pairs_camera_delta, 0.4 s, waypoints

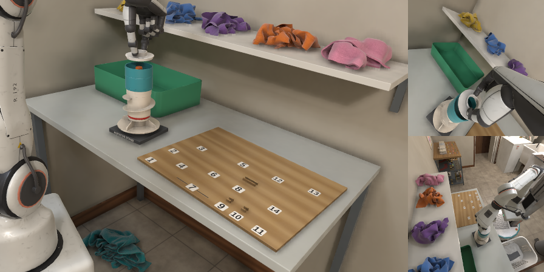R -208 -284 1133, -7 90 44, 32 -39 86, 23, tips 21 36 176, 22 97 178, 9 64 90, -15 60 80, -31 60 72. Base. Camera 572, 8 -89 -44

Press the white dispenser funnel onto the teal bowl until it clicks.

position x=-2 y=+7 z=+5 rotation rx=+0.6 ry=-0.2 rz=+0.2 grip=-15 thumb thumb_x=+1 thumb_y=+16 thumb_z=-3 index index_x=+2 index_y=-15 index_z=-3 middle middle_x=+0 middle_y=+0 middle_z=+0 ring ring_x=+0 ring_y=+0 ring_z=+0 little little_x=+1 little_y=+0 little_z=+0 | base forward=+0 left=+0 turn_left=+0.0
